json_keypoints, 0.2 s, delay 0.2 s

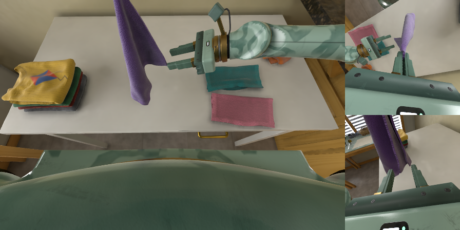R 445 -1 989, 12 92 -38, 99 -13 0, 44. L 447 91 1178, 0 -13 -99, 58 81 -11, 4. Base. Head 0 69. Camera 144 0 1292, 36 0 -93, 0 -100 0
{"right": {"points": [430.5, -111.3, 1034.9, 413.3, 2.9, 989.3, 476.5, -5.3, 989.5]}, "left": {"points": [446.7, 107.5, 1296.7, 453.6, 100.9, 1176.5, 440.1, 81.9, 1179.1]}, "base": [0.0, 0.0, 0.000], "head": [0.002, 1.200]}

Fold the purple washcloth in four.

{"right": {"points": [435.3, -88.5, 1022.9, 417.8, 25.6, 977.1, 481.0, 17.4, 976.7]}, "left": {"points": [446.8, 107.4, 1296.8, 454.3, 101.5, 1176.5, 439.7, 81.0, 1179.3]}, "base": [0.0, 0.2, 0.000]}
